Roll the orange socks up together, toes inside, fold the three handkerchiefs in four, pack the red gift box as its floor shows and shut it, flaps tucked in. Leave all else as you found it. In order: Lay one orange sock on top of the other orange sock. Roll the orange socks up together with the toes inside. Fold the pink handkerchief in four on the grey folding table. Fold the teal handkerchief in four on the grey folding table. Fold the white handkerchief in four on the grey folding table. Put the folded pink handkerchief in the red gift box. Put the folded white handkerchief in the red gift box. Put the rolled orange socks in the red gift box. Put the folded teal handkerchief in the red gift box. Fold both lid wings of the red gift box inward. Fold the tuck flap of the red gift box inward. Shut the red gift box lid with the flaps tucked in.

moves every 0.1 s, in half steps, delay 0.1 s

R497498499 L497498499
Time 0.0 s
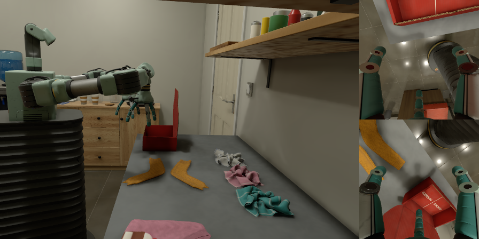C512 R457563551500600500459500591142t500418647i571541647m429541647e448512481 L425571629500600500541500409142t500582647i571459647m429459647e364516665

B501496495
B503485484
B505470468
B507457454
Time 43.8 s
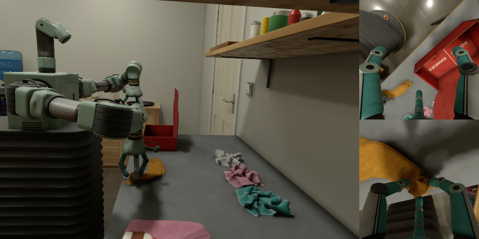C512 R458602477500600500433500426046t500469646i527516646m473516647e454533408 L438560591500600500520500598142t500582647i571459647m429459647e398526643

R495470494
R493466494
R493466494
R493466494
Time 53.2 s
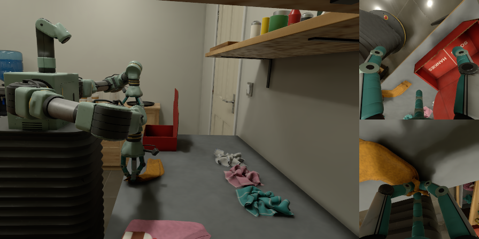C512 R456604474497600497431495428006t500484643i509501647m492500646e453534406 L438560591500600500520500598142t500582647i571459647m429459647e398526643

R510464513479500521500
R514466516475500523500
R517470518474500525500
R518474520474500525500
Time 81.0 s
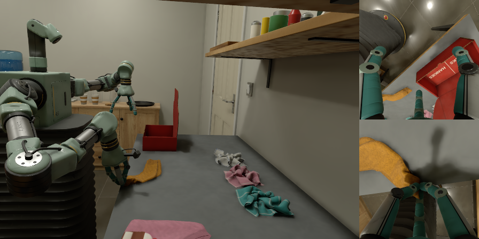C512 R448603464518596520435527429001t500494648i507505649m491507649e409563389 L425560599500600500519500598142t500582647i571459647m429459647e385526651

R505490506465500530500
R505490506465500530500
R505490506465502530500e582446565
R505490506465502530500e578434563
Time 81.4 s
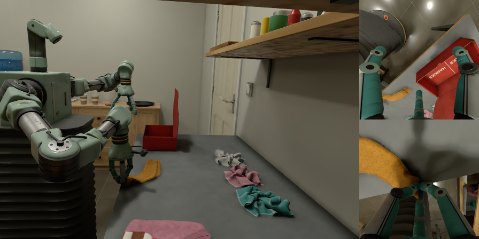C512 R448602465504600505432506426001t500494648i507505649m491507649e423558398 L425560599500600500519500598142t500582647i571459647m429459647e385525651

R505490506466500531500e574432567
R505490506466500531500e567432568
R506490508466500531500e563434572
R508490507465500530500
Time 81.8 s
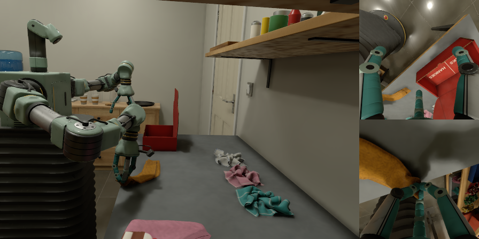C512 R449601466485598484434478428000t500494648i507504648m491507649e434548407 L425560599500600500519500598142t500582647i571459647m429459647e385526651

R508492507467500529500
R508494507467500529500e547448582
R509496509468500531500
R509496509467500529500
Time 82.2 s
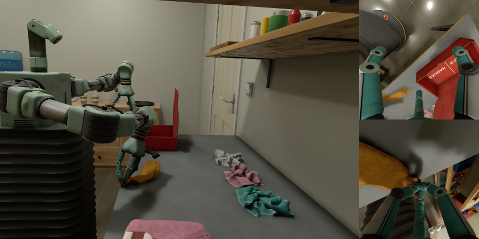C512 R450600467470590467439455434000t500494648i507502648m491507649e443540419 L425560599500600500519500598142t500582647i571459647m429459647e385526651

R509498509467502529500
R507498510467502529500
R509500509466500531500
R510502511468500531500e523478615
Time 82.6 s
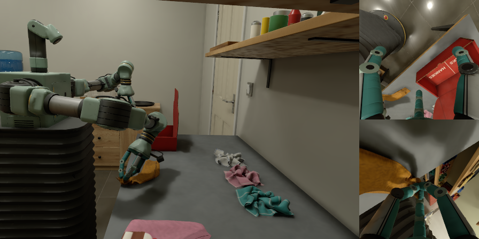C512 R451600468458578454447438443000t500494648i507502648m491507649e448534433 L425560599500600500519500598142t500582647i571459647m429459647e385526651

R512504512473500524500
R513504514481500516500
R513504514
R510506513
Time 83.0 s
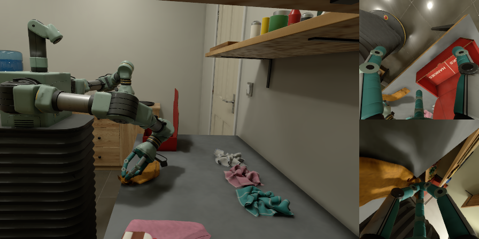C512 R453600470447562443457422454000t500495648i507502648m491507649e451531448 L425560599500600500519500598142t500582647i571459647m429459647e385526651

R509506509
R505506506
hold
R501500502500500500500
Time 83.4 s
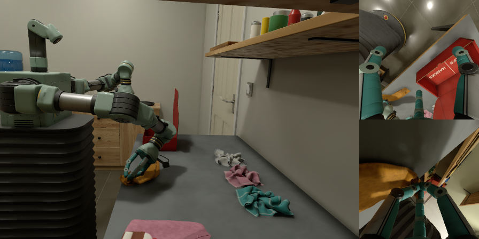C512 R455602472446561442458421455000t500495648i507502648m491507649e452532453 L425560599500600500519500598142t500582647i571459647m429459647e385526651

hold
hold
hold
R500498500502500499500
R504498503
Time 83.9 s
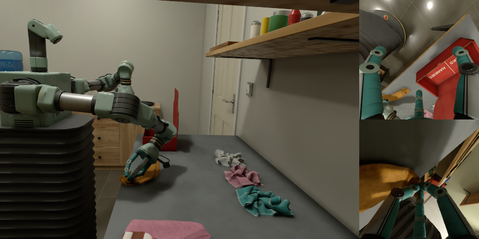C512 R455602472446561442458421456000t500495648i507502648m491507649e452532454 L425560599500600500519500598142t500582647i571459647m429459647e385526651

R504496505504500498500
R504496505505500497500
R504496505505500496500
R504496505505500496500
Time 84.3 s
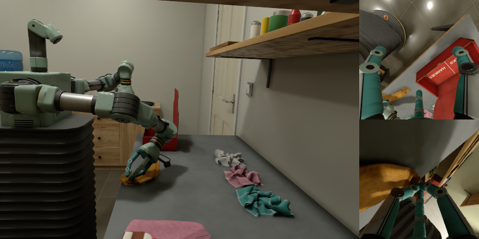C512 R456602473447563443457422454000t500495648i507502648m491507649e452532455 L425560599500600500519500598142t500582647i571459647m429459647e385526651

hold
hold
hold
hold
R499496498t500525483i470484475m533479473
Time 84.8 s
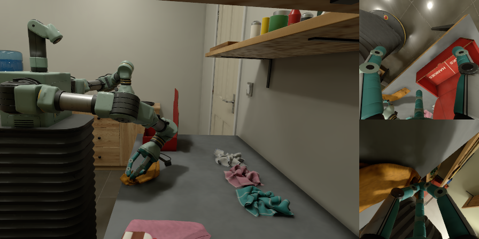C512 R457602474448564444456423453000t500495648i507502648m491507649e452532454 L425560599500600500519500598142t500582647i571459647m429459647e385526651

R499496498502500499500t500517489i478489483m524484481
R500494500504500498500t500500495i495499493m507494492
R501492502505500496500t500488499i508506498m494501497
R504492503505500496500t500487499i510508499m492503498
R504494505506500495500t500487501i511509502m491504500
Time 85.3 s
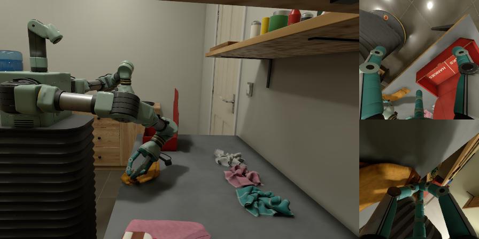C512 R457601474448565445456424452003t500491645i508502645m490506646e452531454 L425560599500600500519500598142t500582647i571459647m429459647e385526651

R504496505506500495500t500495501i506504502m495503501
R504498505506500495500i502501501
R505498506506500495500t500501500i499499500m501499500
R506498508506500495500t500505498i494496497m506496497
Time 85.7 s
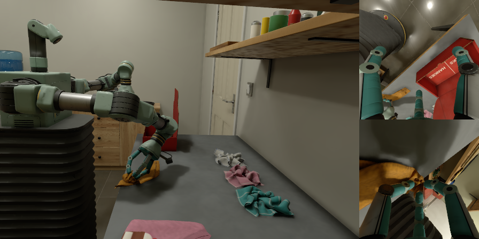C512 R458601475450568446454427450024t500480647i518510647m483510647e452531453 L425560599500600500519500598142t500582647i571459647m429459647e385526651

R508498507506500495500t500506498i493496497m507496497
R508498507506500493500t500503499i495498498m505498498
R508498507506500493500t500497501i503502502m496502502
R506498508
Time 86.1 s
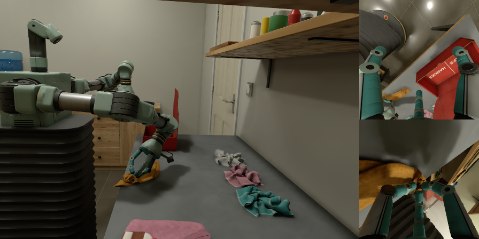C512 R459601476452571449452430448012t500485645i512507644m488507644e452531452 L425560599500600500519500598142t500582647i571459647m429459647e385526651

R506500508505500496500
hold
R502500504
R500498500
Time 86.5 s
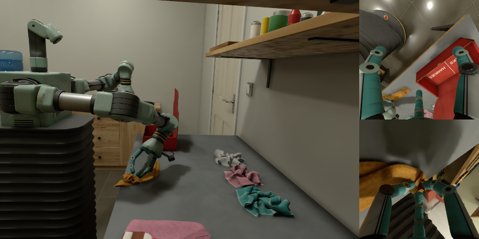C512 R461601478454574451450432446021t500481646i516509647m484509646e452531452 L425560599500600500519500598142t500582647i571459647m429459647e385526651

hold
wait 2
R496494497505500496500
R496488497509500491500
R496482495516502486500
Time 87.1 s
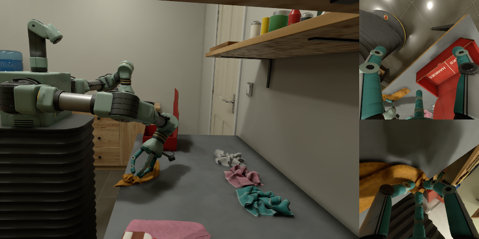C512 R461601478455574451449433445021t500481646i516509647m484509647e452531452 L425560599500600500519500598142t500582647i571459647m429459647e385526651

R496476495520502482500
R493474494525502477500
R492474493528500476500
R489476492531500472500
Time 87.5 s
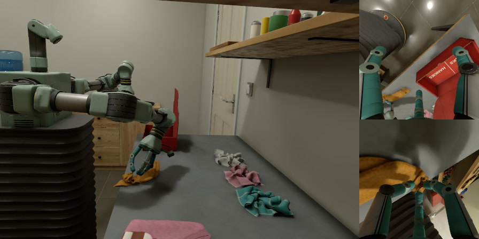C512 R461599478461582459444443440021t500481646i516509647m484509647e451530443 L425560599500600500519500598142t500582647i571459647m429459647e385526651

R489476490531500472500
R488478488532500469500
R486478484533500471500
R485480483533500471500e464530413
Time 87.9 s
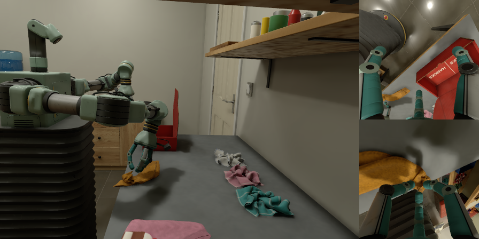C512 R460595478474593473437463432021t500481646i516509647m484509647e447531429 L425560599500600500519500598142t500582647i571459647m429459647e385526651

R484482481531502472500e461532417
R483484482529502473500e459532422
R483488482527502474500e459522427
R486490484523500478500e463522440
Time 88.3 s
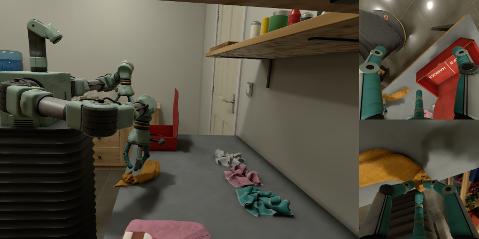C512 R458593476489599489432484428021t500481646i516509647m484509647e441535416 L425560599500600500519500598142t500582647i571459647m429459647e385526651

R490492487517500483500e471518456
R491494491511500490500e481512474
hold
hold
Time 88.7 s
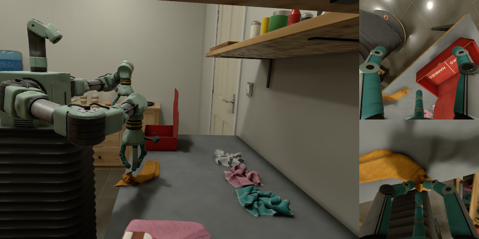C512 R457592474499600499431499427021t500481646i516509647m484509647e436538407 L425560599500600500519500598142t500582647i571459647m429459647e385525651

hold
hold
R498498496504500500500t500496500i504502500m496503500
R497498495507500501500t500487500i512507500m489507500
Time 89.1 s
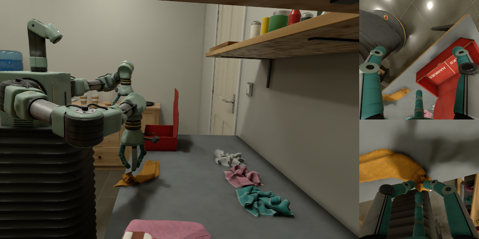C512 R457592474500600501431500427021t500481646i516509647m484509647e436538407 L425560599500600500519500598142t500582647i571459647m429459647e385525651

R497498493512500503500t500480500i518510500m482510500
R497496493517500503500t500481500i518510500m483510500
R497494488521500503500
R498494486526500503500
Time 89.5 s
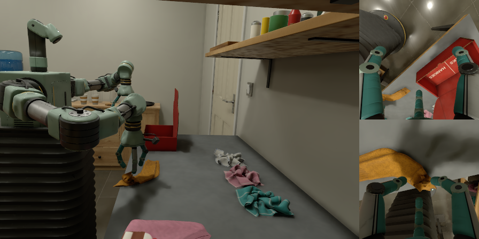C512 R457592473499600507431504427062t500460647i534519647m466519647e434539404 L425560599500600500519500598142t500582647i571459647m429459647e385525651

R498494486528500502500
R496494486529500504500
R496494486529500504500
R496494486529500504500
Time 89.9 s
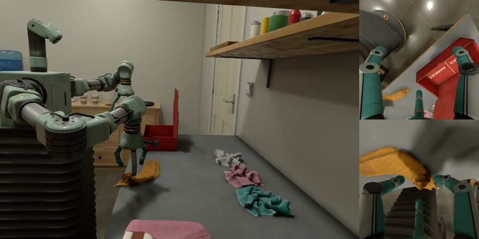C512 R456591472497598521431513428070t500457646i537521647m463521647e428543398 L425560599500600500519500598142t500582647i571459647m429459647e385525651

R496496486529500504500
R496496486527500505500
R496496486526500503500
R497494488524500504500
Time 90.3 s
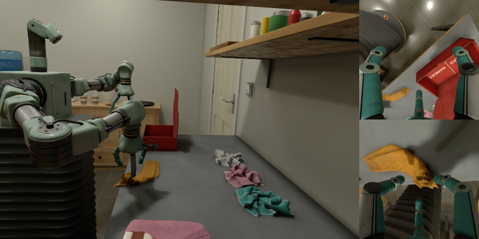C512 R456591470494593536431522431070t500457646i537521647m463521647e421546392 L425560599500600500519500598142t500582647i571459647m429459647e385525651

R498496490521500503500
R498496492516500501500
hold
R496498497504500500500
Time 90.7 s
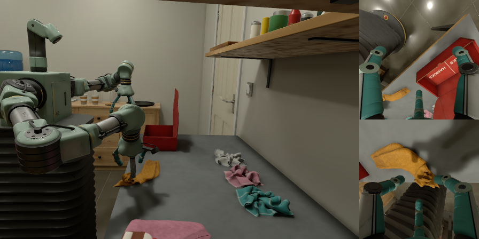C512 R456590469493589545431528434070t500457646i537521647m463521647e417548388 L425560599500600500519500598142t500582647i571459647m429459647e385525651

hold
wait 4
R499496498
R499496494 B500503500
R501496488 B499506500
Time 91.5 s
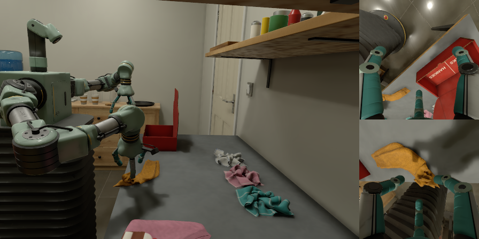C512 R456590469493588546431529434070t500457646i537521647m463521647e416548388 L425560599500600500519500598142t500582647i571459647m429459647e385525651

R503498483 B498509500
R505496478 B498511500
R505498469 B498513500
R507498463 B498514500
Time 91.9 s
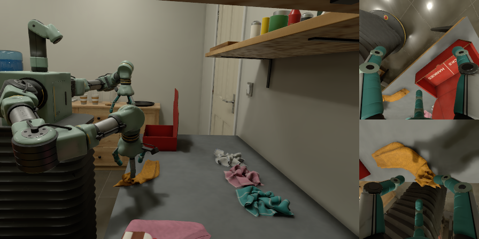C512 R455590470493588547431529434070t500457646i537521647m463521647e414548390 L424560602500600500519500598142t500582647i571459647m429459647e384525655

R506498462 B498514501
R506498462 B498514501
R506498462 B497514500
R507498463 B497513500
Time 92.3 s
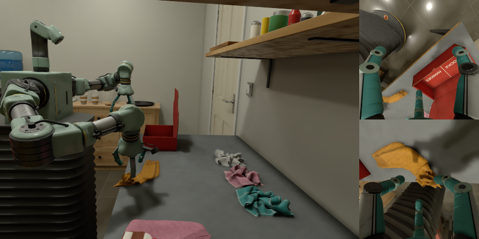C512 R456590470493588546431529434070t500457646i537521647m463521647e410546394 L423560608500600500519500598142t500582647i571459647m429459647e382525661

R505496469 B498512500
R504498471 B499509501
R503498479 B499507500
hold
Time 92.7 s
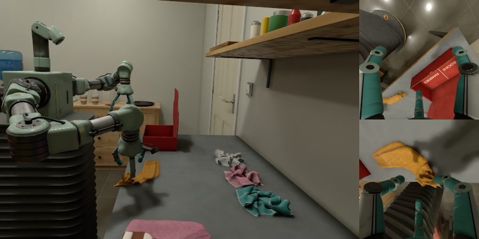C512 R455590470493588546431529434070t500457646i537521647m463521647e407545397 L421560614500600500519500598142t500582647i571459647m429459647e381525666

R500498491
hold
hold
hold
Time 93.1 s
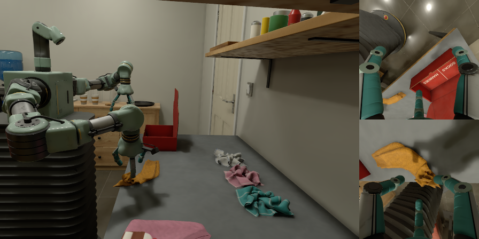C512 R456590469493588546431529434070t500457646i537521647m463521647e406545397 L421560614500600500519500598142t500582647i571459647m429459647e381525666

hold
Rt500489500i492496500m509495500
Ri494497502m506497502
Rt500491500i494497502m506497502
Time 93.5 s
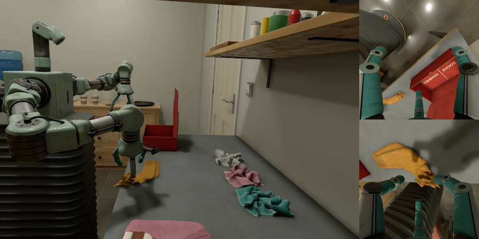C512 R456590469493588546431529434070t500457646i537521647m463521647e406545397 L421560614500600500519500598142t500582647i571459647m429459647e381525666

Ri494497502m506497502
Ri494496502m506496502
Ri493496501m507496501
Ri491495500m508495500
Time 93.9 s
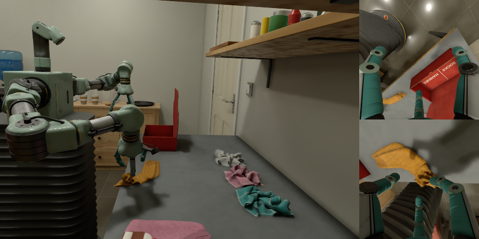C512 R456590469493588546431529434063t500446647i529517649m472516649e406545397 L421560614500600500519500598142t500582647i571459647m429459647e381525666

Ri490494498m510494498
Ri490494498m510494498
Ri490494497m510494497
Ri492495498
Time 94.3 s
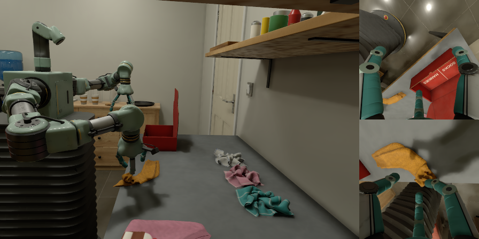C512 R456590469493588546431529434047t500446647i518510649m482510649e406545397 L421560614500600500519500598142t500582647i571459647m429459647e381525666

hold
Rm502499500
hold
Rt500489500
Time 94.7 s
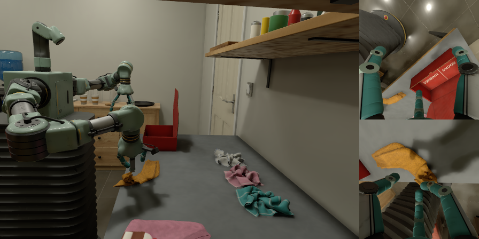C512 R456590469493588546431529434036t500446647i510506647m489506647e406545397 L421560614500600500519500598142t500582647i571459647m429459647e381525666

Rt500494501
Rt500487499
Rt500489499
Rt500489499
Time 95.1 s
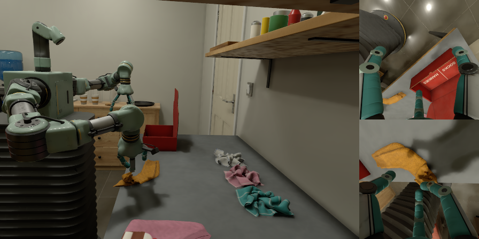C512 R456590469493588546431529434042t500437647i510506647m489506647e406545397 L421560614500600500519500598142t500582647i571459647m429459647e381525666

Rt500492499
Rt500493499
Rt500493499
Rt500494499
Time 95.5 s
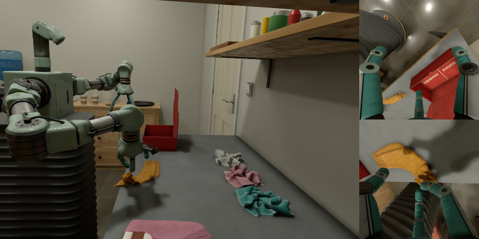C512 R456590469493588546431529434051t500423645i510506647m489506647e406545397 L421560614500600500519500598142t500582647i571459647m429459647e381525666

Rt500494499
Rt500494499
Rt500494499
Rt500494498
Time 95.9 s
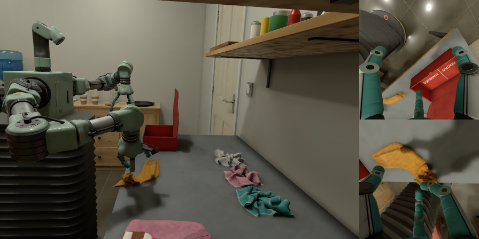C512 R456590469493588546431529434056t500415644i510506647m489506647e406545397 L421560614500600500519500598142t500582647i571459647m429459647e381525666

Rt500493497
Rt500493497
R497498499t500494498
R492498497498502496500t500495498
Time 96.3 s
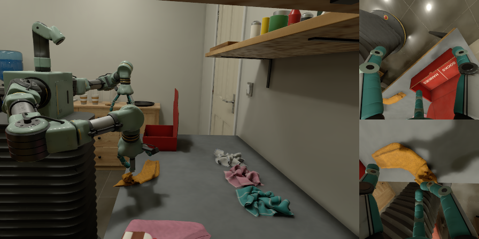C512 R456590469493588546431529434061t500408641i510506647m489506647e406545397 L421560614500600500519500598142t500582647i571459647m429459647e381525666

R485498496495504494500t500493496
R474498492490506489500t500493496
R466500489489508485500
R459502488487508482500t500499499
